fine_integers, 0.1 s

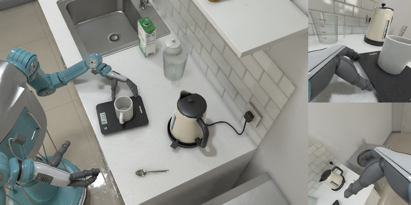R 516 -99 1359, 23 83 -50, 91 -37 -20, 96, tips 15 -12 123, 21 106 124, 4 106 125. L 410 393 928, 42 -64 -64, -86 -50 -7, 90, tips 14 3 125, 23 -102 125, 3 -100 125. Camera 825 -370 2197, -18 52 -84, 94 33 0
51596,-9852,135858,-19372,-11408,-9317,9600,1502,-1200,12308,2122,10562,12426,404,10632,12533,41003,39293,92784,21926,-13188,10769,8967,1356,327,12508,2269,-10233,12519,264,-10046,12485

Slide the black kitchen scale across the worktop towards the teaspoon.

51635,-9903,135850,-19369,-11403,-9313,9600,1500,-1198,12309,2123,10560,12426,403,10630,12534,41068,38941,92554,21843,-13173,10664,7350,1511,126,12560,2073,-9830,12671,397,-9869,12507
